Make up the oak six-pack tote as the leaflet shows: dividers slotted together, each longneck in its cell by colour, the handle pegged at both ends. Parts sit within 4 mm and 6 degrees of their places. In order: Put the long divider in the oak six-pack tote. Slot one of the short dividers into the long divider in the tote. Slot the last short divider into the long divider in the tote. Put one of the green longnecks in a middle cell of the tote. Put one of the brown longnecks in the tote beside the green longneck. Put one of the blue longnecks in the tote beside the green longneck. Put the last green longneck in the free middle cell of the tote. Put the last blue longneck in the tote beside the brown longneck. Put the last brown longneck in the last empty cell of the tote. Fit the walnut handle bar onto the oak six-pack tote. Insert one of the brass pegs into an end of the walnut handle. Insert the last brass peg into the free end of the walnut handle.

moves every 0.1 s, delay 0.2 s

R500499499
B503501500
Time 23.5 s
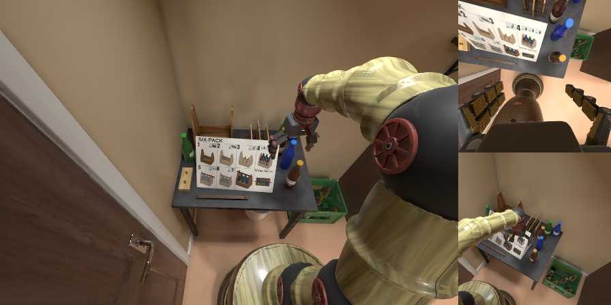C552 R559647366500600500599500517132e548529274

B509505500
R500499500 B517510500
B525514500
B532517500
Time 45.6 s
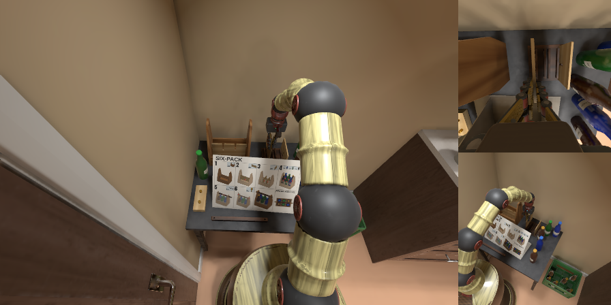C552 R559701422500600501600500498005e552570338

R486447501
R483447501
R480449501
R478449502
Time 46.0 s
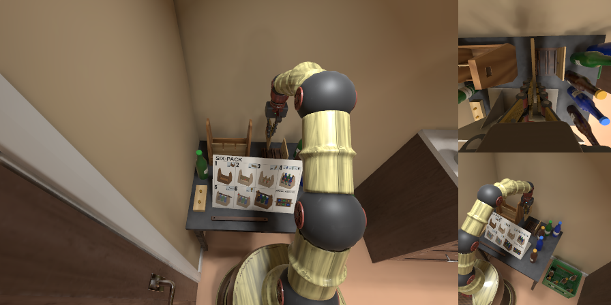C552 R554678423500600501600500498005e549560330

R477450502
R477450503
R477452502
R474458502
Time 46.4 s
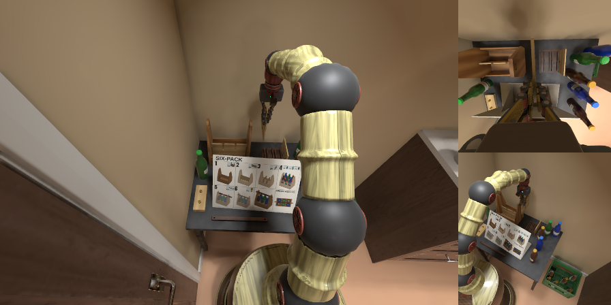C552 R544657424500600500600500498005e545553325

R470468502500501500500
R463484502
R457500502
R456516501
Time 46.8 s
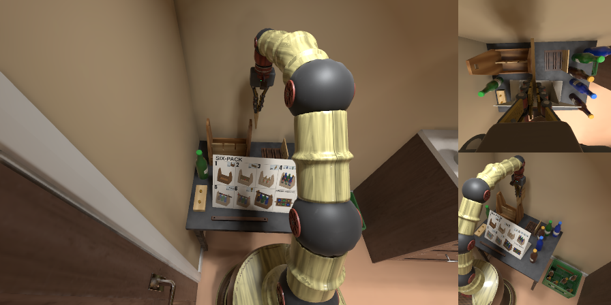C552 R532641426501600500600499497005e541550323

R458526500
R464534499
R469540499
R473544499
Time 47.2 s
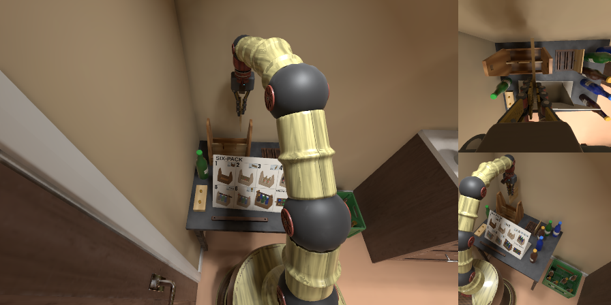C552 R514650427501600500600499497005e533554325

R475544499
R475544499
R476543498
R481540498
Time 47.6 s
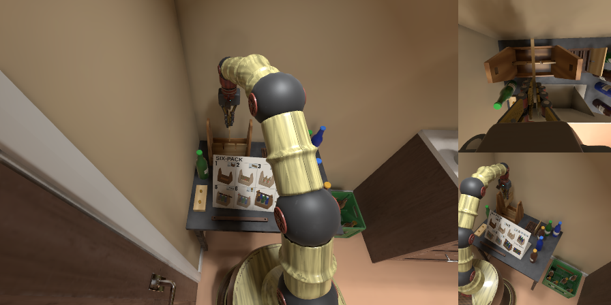C552 R501669427501600500600499497005e526561331

R488534499
R495524499
R500514499
R501505499
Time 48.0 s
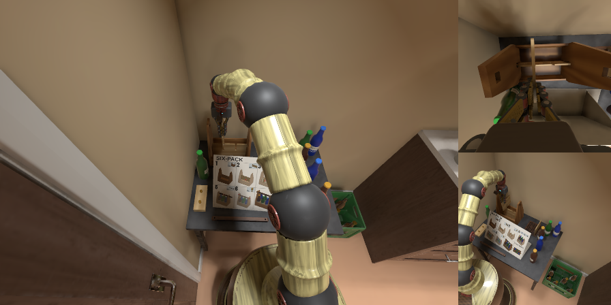C552 R494686427501600500600499497005e521569335

R502502498500501501500
hold
R501499499
hold
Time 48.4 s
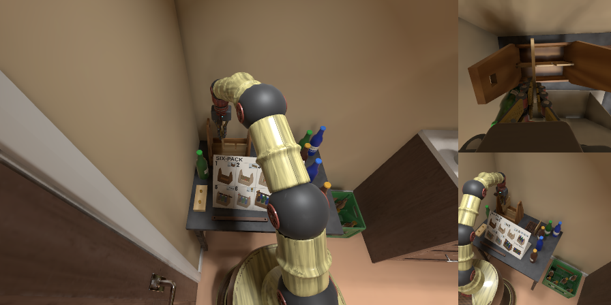C552 R493689427500600500600500496005e521571337

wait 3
R502498499
R503498499
hold
hold
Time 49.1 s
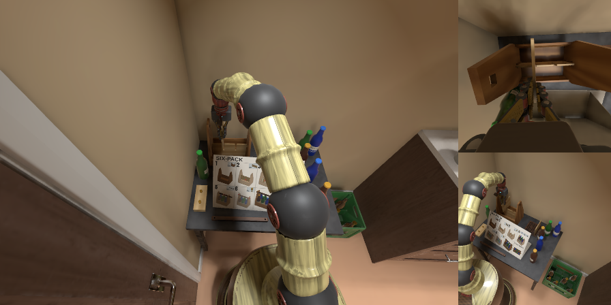C552 R493689427500600500600500496005e521571337

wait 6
R501499499
R501501499
R501503499
R501504500501500500500
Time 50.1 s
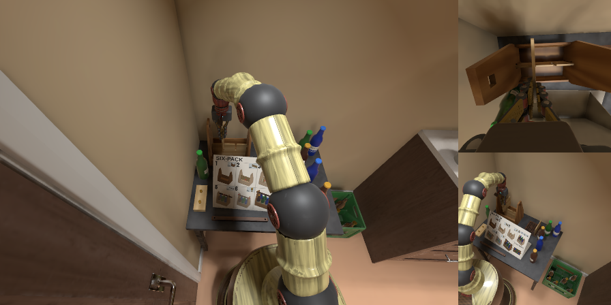C552 R494690427500600500600500496005e521571337

R501504499
R502503498
R502502499
R501502499
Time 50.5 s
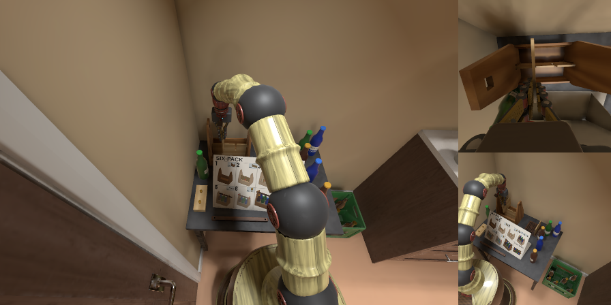C552 R494692427500600501600500496005e521572337

R501501499
hold
hold
R501499499
